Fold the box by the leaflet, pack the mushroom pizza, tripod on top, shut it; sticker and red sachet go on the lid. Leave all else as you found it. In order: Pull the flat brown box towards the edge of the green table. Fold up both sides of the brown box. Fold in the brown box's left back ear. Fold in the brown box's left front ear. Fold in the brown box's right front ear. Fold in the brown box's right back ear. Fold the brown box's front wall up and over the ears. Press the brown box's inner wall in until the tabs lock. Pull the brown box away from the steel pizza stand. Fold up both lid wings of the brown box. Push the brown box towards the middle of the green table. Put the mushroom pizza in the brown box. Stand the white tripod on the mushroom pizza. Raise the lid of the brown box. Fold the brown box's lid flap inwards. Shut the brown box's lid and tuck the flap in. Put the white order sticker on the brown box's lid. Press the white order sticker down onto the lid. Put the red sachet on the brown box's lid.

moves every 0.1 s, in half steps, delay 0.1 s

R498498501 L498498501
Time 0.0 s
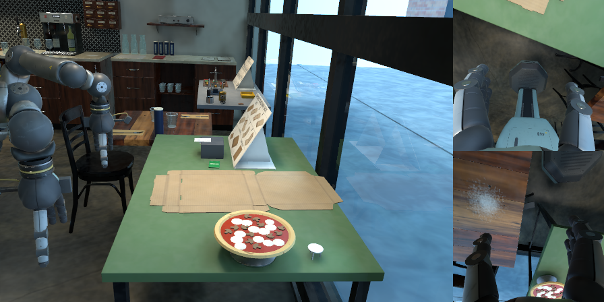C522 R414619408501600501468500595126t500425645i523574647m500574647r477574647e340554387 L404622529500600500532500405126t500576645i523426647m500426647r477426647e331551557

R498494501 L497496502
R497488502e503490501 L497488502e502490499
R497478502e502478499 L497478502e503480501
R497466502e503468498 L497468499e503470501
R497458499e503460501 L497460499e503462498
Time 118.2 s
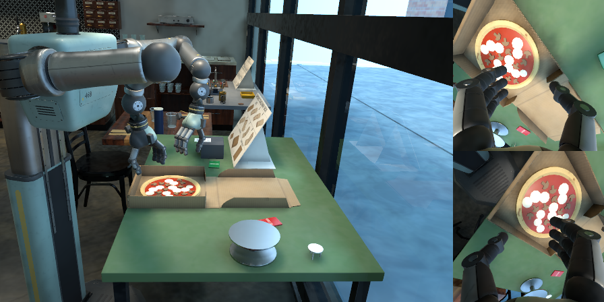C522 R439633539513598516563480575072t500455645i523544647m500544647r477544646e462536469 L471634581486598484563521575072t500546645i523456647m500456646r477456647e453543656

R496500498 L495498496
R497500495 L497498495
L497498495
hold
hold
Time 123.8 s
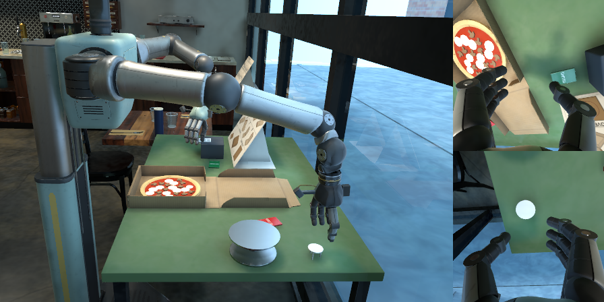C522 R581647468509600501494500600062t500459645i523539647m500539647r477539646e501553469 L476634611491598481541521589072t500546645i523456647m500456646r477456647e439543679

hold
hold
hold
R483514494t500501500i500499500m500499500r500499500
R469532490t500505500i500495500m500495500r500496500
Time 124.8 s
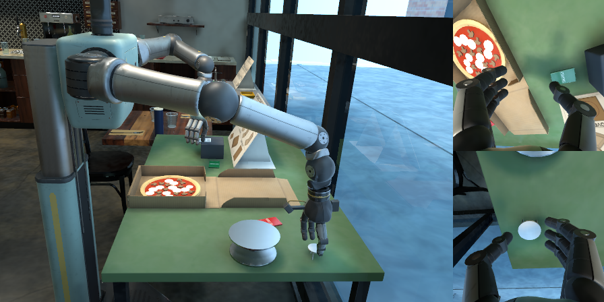C522 R574660465509600501493500600054t500464645i523535646m500535646r477536646e498558459 L476634611491598481541521589072t500546645i523456647m500456646r477456647e439543679

R496522500t500501500i500500501m500499500r500500501
R497510499i500499500r500498500
Ri500501500r500499500
hold
hold
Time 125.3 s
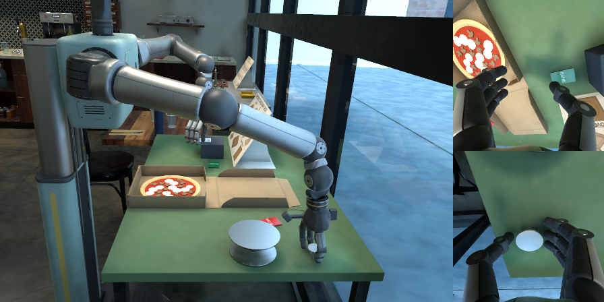C522 R574665466509600500493500600051t500465645i523535647m500533646r477534647e498561461 L476634611491598481541521589072t500546645i523456647m500456646r477456647e439543679

hold
hold
R497496502i500499500
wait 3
Rt500506500i500497501m500496500r500497501
hold
Rt500506500
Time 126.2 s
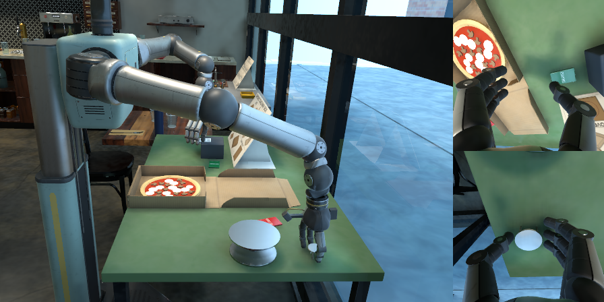C522 R574664466509600500493500600047t500467645i523533647m500532647r477533647e498561461 L476634611491598481541521589072t500546645i523456647m500456646r477456647e439543679

Rt500506500i500496500r500497500
Rt500504500i500496500r500496500
Ri500496500
Ri500496500r500496500
Ri500496500r500496500
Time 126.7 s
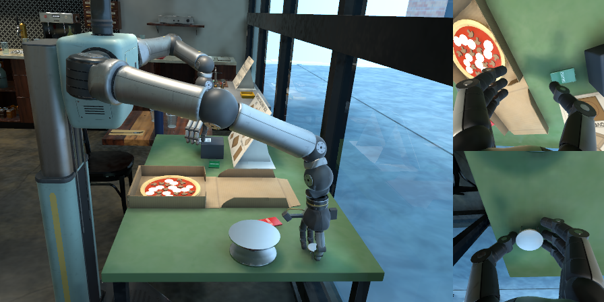C522 R574664466509600500493500600039t500473645i523528648m500530647r477528647e498561461 L476634611491598481541521589072t500546645i523456647m500456646r477456647e439543679

Ri500496500
Ri500496500r500496500
Ri500496500r500496500
Ri500496500r500496500
Ri500496500r500496500
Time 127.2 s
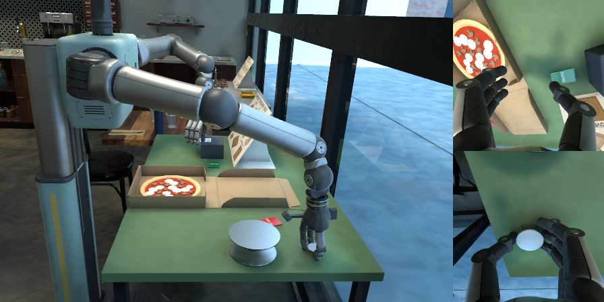C522 R574664466509600500493500600039t500474645i523522647m500530647r477523647e498561461 L476634611491598481541521589072t500546645i523456647m500456646r477456647e439543679

Ri500496499r500496500
Ri500495499r500496499
Rr500496499
R495496499i500497500r500496499
R495490499r500497500
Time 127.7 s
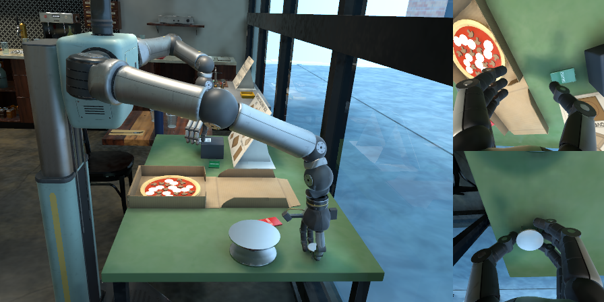C522 R574664466509600500493500600039t500474645i523516647m500530647r477517647e498561461 L476634611491598481541521589072t500546645i523456647m500456646r477456647e439543679

R497480499
R497464499
R496448500
R495424499
R496408498
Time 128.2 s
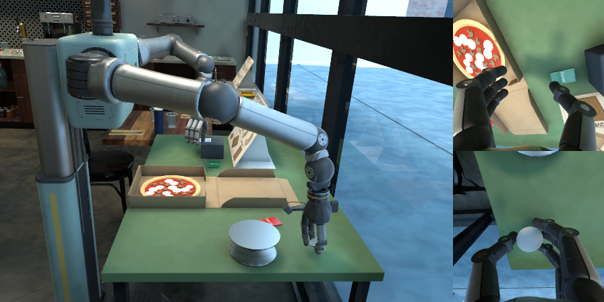C522 R574655466509600500493500600039t500474645i523515647m500530647r477515647e498552456 L476634611491598481541521589072t500546645i523456647m500456646r477456647e439543679

R496416498
R496440500
R497470499
hold
R497498499
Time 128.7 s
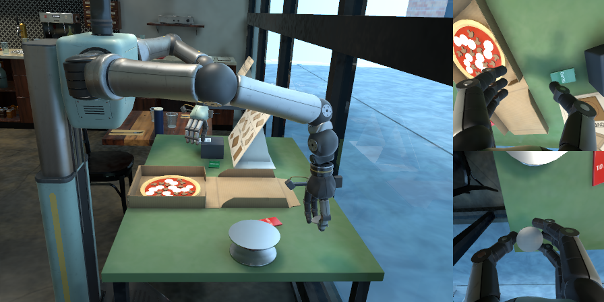C522 R574639466509600501493500600039t500474645i523515647m500530647r477515647e497545453 L476634611491598481541521589072t500546645i523456647m500456646r477456647e439543679

hold
R494498501 Lt500498500i500502500m500502500r500501500
R486500512 L496500493499506498500t500495500i500505500m500505500r500505500
R475500528501500502500 L496504486498512497500t500491500i500509500m500509500r500508500
R455502551502502503500 L495508475497518495500t500489500i500511500m500511500r500511500
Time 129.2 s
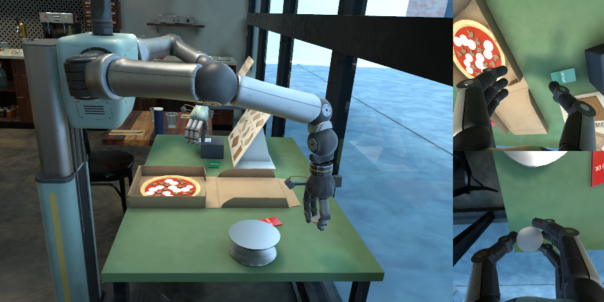C522 R572639468509600501493500600039t500474645i523515647m500530647r477515647e496544451 L476634610491598481544521587067t500543645i523459647m500459646r477458647e440543679

R442504568501502506500e497490490 L495510468495526496500t500499500i500501500m500501500r500501500
R432502583502500508500e500492500 L493510465494530494500t500495500i500502500m500502500r500502500
R430502586504500507500e500496500 L492512463496532493500t500498500i500502500m500502500r500502500
R426504588504500507500 L493512460495532491500t500495500i500505500m500505500r500505500
R427504586502500508500 L493512460493532492500t500499500i500501500m500501500r500501500
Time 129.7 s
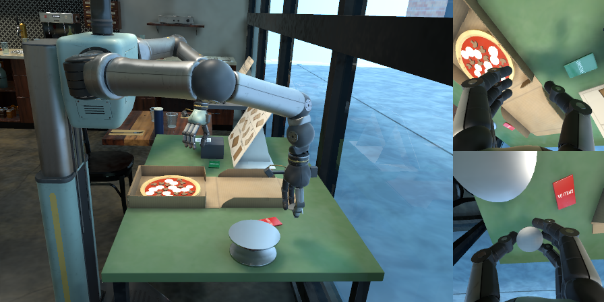C522 R556640489503600503494497600039t500474645i523515647m500530647r477515647e495542449 L475638601491597479566521572053t500536645i523466647m500465647r477465647e448544675

R428502587502500508500 L493510460493532492500t500496500i500502500m500502500r500502500
R429502589503500505500 L494512462494532494500t500499500r500502500
R430502586503500505500e511500535 L494512462494532494500t500498500m500501500r500501500
R428504587502500508500e513486543 L495512459495532491500t500495499i500503499m500503499r500503499
R428502587502500508500e514496548 L493512460495532491500t500499500i500501500m500501500r500501500
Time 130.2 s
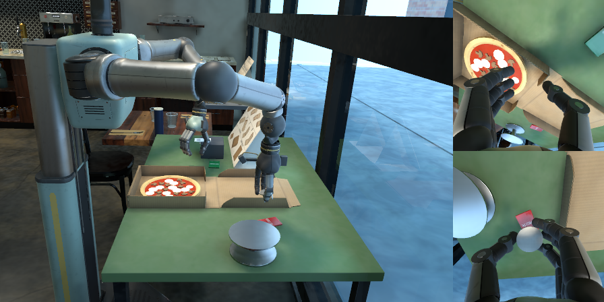C522 R536641513497600504494495600039t500474645i523515647m500530647r477515647e498542457 L474641590491597477586519547048t500533645i523468647m500468647r477468647e456547670

R429502585504500507500e512510544 L492512463494532494500t500496500i500502500m500502500r500503500e533504477
R429504585504500507500e511514547 L494512462493532492500t500501500i500500501r500501500e533502477
R431504585504502507500e511516551 L496512461495532491500
R430504584504502507500e509518555 L493512460496532493500
R437500575503500505500 L493510465494528494500
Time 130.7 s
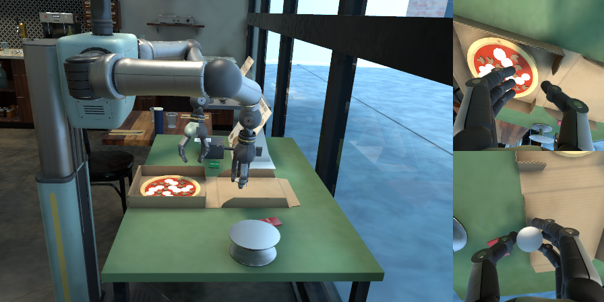C522 R517643538491599507495493600039t500474645i523515647m500530647r477515647e501545470 L473645580490596475597514518044t500532645i523469647m500470646r477470647e465548663

R452500557502500503500 L494506473495520496500
R466500538 L495504482498514497500m500499500
R484498516501500502500
hold
L499500498
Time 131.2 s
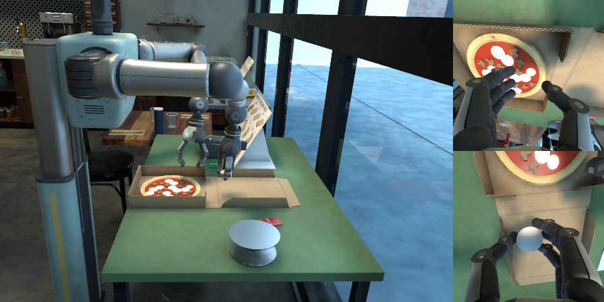C522 R508643550488599508496492600039t500474645i523515647m500530647r477515647e501547476 L472647575490596474599512503045t500532645i523469647m500469646r477470647e468549660

hold
hold
hold
R499500498 L500498500
R501500497
L500498500
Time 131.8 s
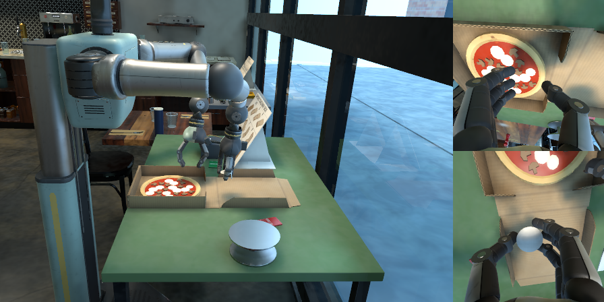C522 R508643549488599508496491600039t500474645i523515647m500530647r477515647e501547476 L472647575490596474599512503045t500532645i523469647m500469646r477470647e468549660

hold
L497498499
hold
B497501500
B487503500
B474505501
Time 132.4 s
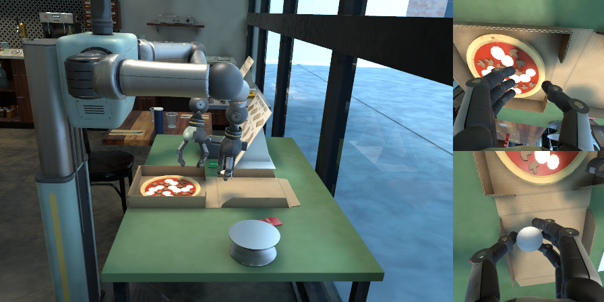C522 R507644549487599508496491600039t500474645i523515647m500530647r477515647e499547477 L471647576489596474599512503045t500532645i523469647m500469646r477470647e466549661

B461508501
B451510501
B444512501
B441513501
B442512501
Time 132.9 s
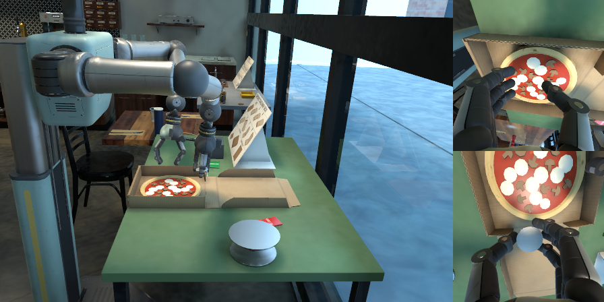C522 R478643554488599508495491599039t500474645i523515647m500530647r477515647e472547481 L442646580490596474599511504045t500532645i523469647m500469646r477470647e438549665

B446511501
B453510501
B463508501
B475505501
B488503501
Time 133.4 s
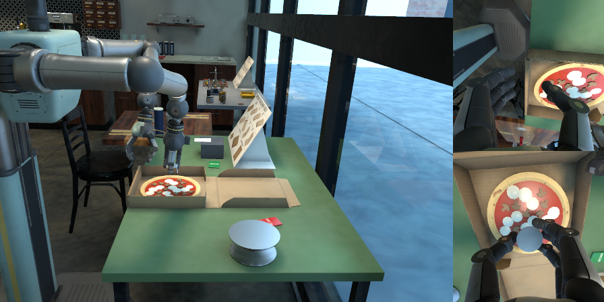C522 R454643558488599508495491599039t500474645i523515647m500530647r477515647e449547485 L418647584490596474599511504045t500532645i523469647m500469646r477470647e414549668

hold
hold
hold
hold
hold
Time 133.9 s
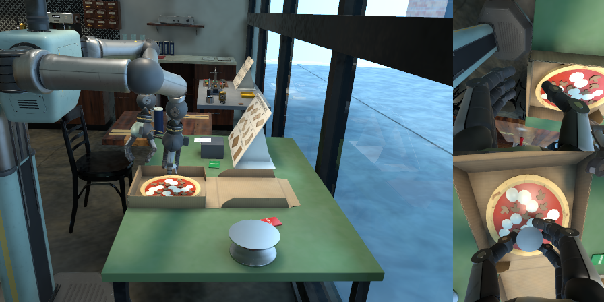C522 R455643558487599508495491599039t500474645i523515647m500530647r477515647e448547485 L419647584490596474599512504045t500532645i523469647m500469646r477470647e413549669

hold
hold
hold
hold
hold
